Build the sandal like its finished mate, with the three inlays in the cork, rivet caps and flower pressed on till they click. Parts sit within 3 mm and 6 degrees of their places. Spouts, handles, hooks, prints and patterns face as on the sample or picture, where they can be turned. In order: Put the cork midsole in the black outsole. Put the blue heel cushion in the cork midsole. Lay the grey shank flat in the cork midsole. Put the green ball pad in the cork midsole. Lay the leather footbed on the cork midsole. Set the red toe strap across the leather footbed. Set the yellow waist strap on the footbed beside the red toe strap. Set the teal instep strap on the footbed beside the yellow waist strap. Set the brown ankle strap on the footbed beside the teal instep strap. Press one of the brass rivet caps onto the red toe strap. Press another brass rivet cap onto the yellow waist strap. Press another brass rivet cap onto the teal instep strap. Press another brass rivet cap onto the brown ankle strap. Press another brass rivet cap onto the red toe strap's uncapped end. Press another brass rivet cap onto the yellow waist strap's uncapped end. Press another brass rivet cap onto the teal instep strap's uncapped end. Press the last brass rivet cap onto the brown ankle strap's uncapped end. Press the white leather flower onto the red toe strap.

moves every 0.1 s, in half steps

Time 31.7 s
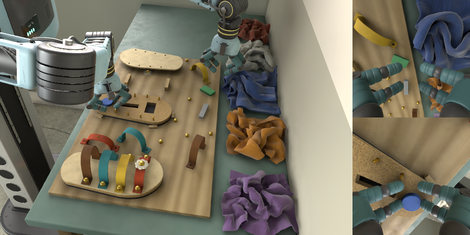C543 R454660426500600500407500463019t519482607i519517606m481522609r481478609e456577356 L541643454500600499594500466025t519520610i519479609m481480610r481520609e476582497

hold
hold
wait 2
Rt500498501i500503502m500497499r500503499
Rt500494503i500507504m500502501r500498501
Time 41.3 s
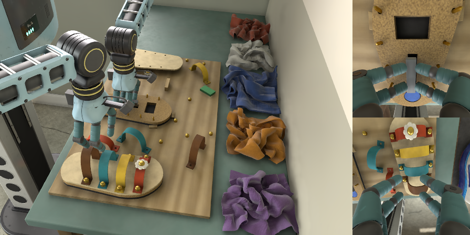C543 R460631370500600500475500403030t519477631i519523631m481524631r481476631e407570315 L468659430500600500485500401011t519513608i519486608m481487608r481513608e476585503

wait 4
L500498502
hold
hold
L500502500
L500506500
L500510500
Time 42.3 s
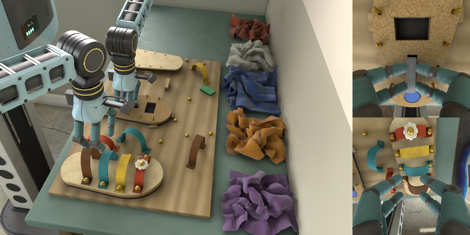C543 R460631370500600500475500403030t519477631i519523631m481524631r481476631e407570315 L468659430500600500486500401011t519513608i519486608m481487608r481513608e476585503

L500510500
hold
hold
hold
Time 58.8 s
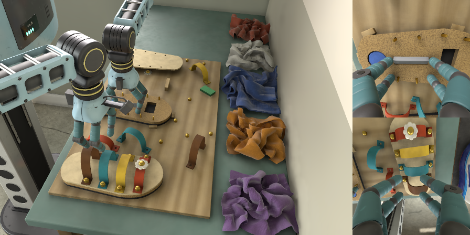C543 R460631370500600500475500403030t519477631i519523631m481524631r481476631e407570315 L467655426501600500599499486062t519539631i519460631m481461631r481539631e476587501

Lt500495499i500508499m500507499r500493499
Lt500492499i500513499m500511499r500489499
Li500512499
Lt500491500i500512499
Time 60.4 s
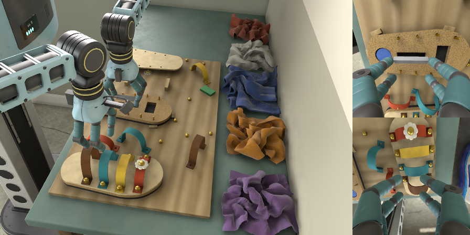C543 R460631370500600500475500403030t519477631i519523631m481524631r481476631e407570315 L467648426501600500599499486061t519538631i519461631m481463631r481536631e476583501

Lt500497500i500505500m500501500r500499500
Lt500496500
L499498504i500506500m500502500r500498500
L504490518i500505500m500501500r500499500
L511484537t500497500
L523482563t500498500i500504500m500499500r500501500
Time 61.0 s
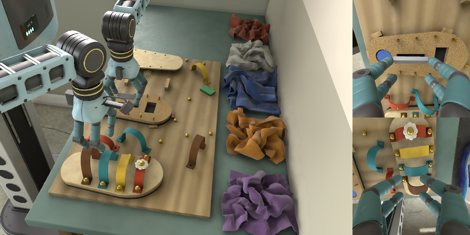C543 R460631370500600500475500403030t519477631i519523631m481524631r481476631e407570315 L468647428501600500599499486061t519537631i519461631m481464631r481535631e476582504

L534486586
L542496601
L547508605m500499500r500501500
L544524597502500502500
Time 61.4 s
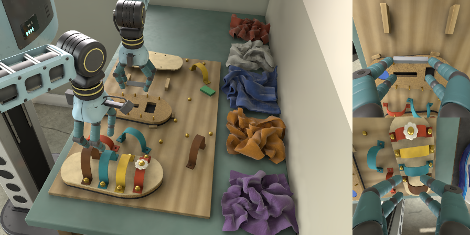C543 R460631370500600500475500403030t519477631i519523631m481524631r481476631e407570315 L475646442501600499599499486061t519538631i519461631m481464631r481535631e473581519

L538538582
L526544557
L515546536
L507540519
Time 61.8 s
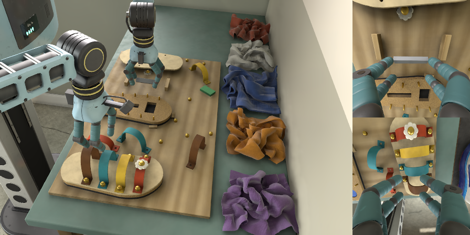C543 R460631370500600500475500403030t519477631i519523631m481524631r481476631e407570315 L480652453500600500599500486061t519538631i519461631m481464631r481536631e470583528

L501532510
L499520510
L500512512
L500508516
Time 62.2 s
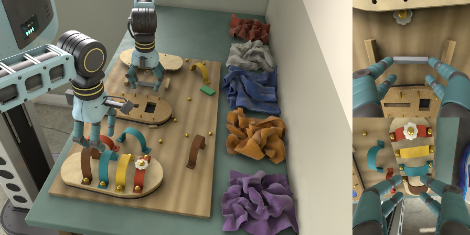C543 R460631370500600500475500403030t519477631i519523631m481524631r481476631e407570315 L480657455500600500599500486061t519538631i519461631m481464631r481536631e469585529

L500508516
L500508516
L500508512
L499506508
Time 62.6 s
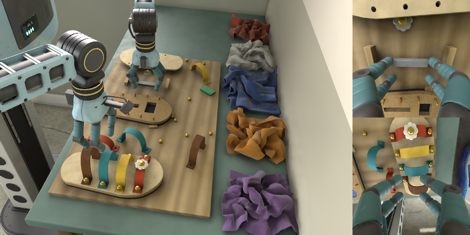C543 R460631370500600500475500403030t519477631i519523631m481524631r481476631e407570315 L481658457500600500599500486061t519538631i519461631m481464631r481536631e468585531

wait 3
Lt500499500i500502500
Lt500499500i500499500
Lt500502500i500498500m500498500r500502500
Lt500505500i500496500m500495500r500505500
Lt500506500i500495500m500493500r500507500
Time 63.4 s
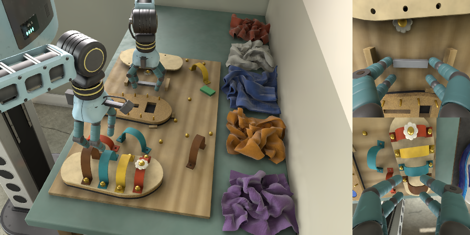C543 R460631370500600500475500403030t519477631i519523631m481524631r481476631e407570315 L481659458500600500599500486065t519540631i519459631m481462631r481537631e468586531

Li500496500r500506500
Lt500502500i500499500
hold
L498494502
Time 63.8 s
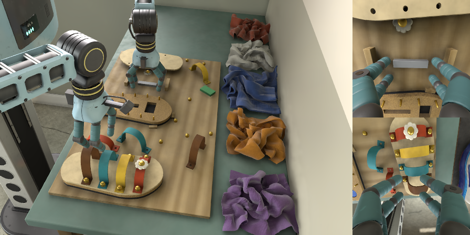C543 R460631370500600500475500403030t519477631i519523631m481524631r481476631e407570315 L481659458500600500599500486072t519544631i519456631m481457631r481543631e468586531

L498486502
L498474500
L500466500
L500466500
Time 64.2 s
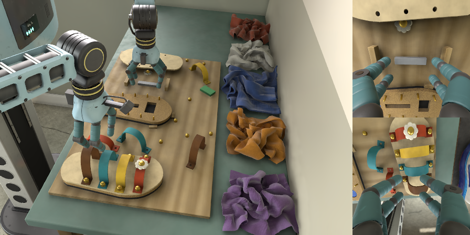C543 R460631370500600500475500403030t519477631i519523631m481524631r481476631e407570315 L481655458500600500599500486072t519544631i519456631m481457631r481543631e468584531

hold
hold
hold
hold
hold
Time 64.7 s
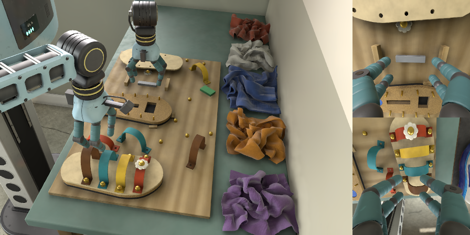C543 R460631370500600500475500403030t519477631i519523631m481524631r481476631e407570315 L481653458500600500599500486072t519544631i519456631m481457631r481543631e468583532

L498498502500518500500t500489500i500511500m500512500r500488500
L499498504500538500500e500490502
L499498504500556500500t500489500i500511500m500512500r500488500
L499498504500566500500t500488500i500512500m500512500r500488500
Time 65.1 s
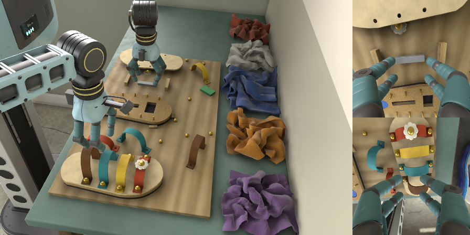C543 R460631370500600500475500403030t519477631i519523631m481524631r481476631e407570315 L481653458500600500595500470052t519533631i519465632m481467631r481533631e468582532

L497498505500570500500t500488500i500512500m500512500r500488500
L499498506500572500500t500498500i500506500m500504500r500499500
L499498506500574500500t500495498i500508498m500507498r500493498
L499498506500574500500t500496500i500505500m500504500r500496500
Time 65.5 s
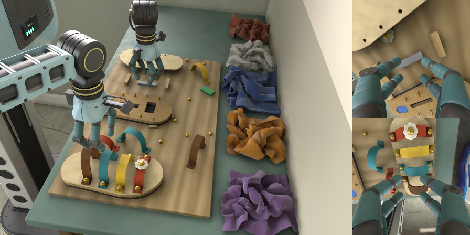C543 R460631370500600500475500403030t519477631i519523631m481524631r481476631e407570315 L481652459500600500576501435033t519525631i519475631m481476631r481525631e467582532

L499498506500576500500t500496499i500505499m500504499r500495499
L499498506498576500500t500494499i500508498m500508498r500492498
L499500506498574500500t500499500i500502500m500501500r500499500e498492502
L497500506500574498500t500497499i500506498m500505499r500495499
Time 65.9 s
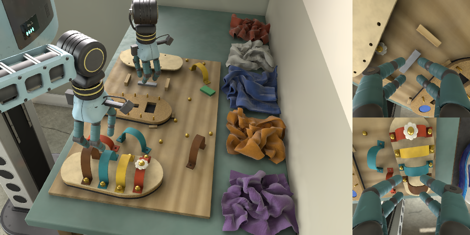C543 R460631370500600500475500403030t519477631i519523631m481524631r481476631e407570315 L481652459500600500543500410020t519518630i519483630m481483630r481517630e467581533

L497500506500574498500t500502501i500497501m500497502r500503502
L499498506500574498500r500503501
L499498504500570500500
L499498504500560500500
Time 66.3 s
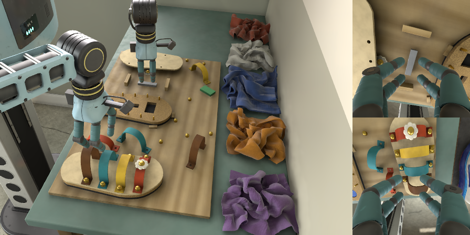C543 R460631370500600500475500403030t519477631i519523631m481524631r481476631e407569315 L481652460500600500503500400023t519520631i519481631m481481631r481520631e467580534

L499498504500542500500m500499500
hold
hold
L498500500
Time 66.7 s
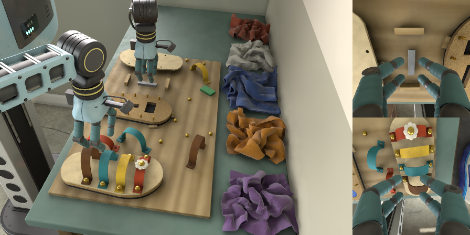C543 R460631370500600500475500403030t519477631i519523631m481524631r481476631e407569315 L481652461500600500485500401024t519520631i519480631m481480631r481520631e466580534

hold
hold
hold
L498508500
L498518500
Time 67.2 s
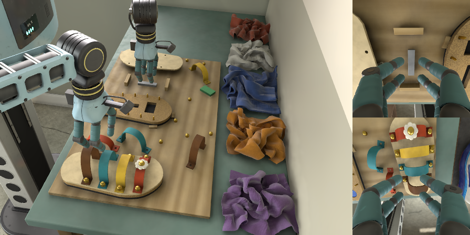C543 R460631370500600500475500403030t519477631i519523631m481524631r481476631e407569315 L481653460500600500485500401024t519520631i519480631m481480631r481520631e467580534

L498526500
L498530500
L498526500
L498522502
